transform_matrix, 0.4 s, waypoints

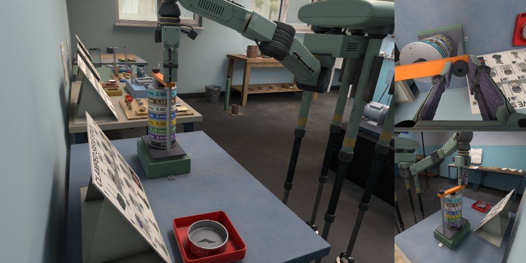R 857 18 367, 0 0 -100, 17 98 0, 26. Base. Camera 1114 874 525, -36 -86 -37, -93 37 5
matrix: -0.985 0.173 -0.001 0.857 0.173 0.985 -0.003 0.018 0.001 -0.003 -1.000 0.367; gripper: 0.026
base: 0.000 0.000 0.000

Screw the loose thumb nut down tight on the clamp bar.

matrix: -0.466 0.885 -0.002 0.858 0.885 0.466 0.002 0.018 0.002 -0.001 -1.000 0.367; gripper: 0.024
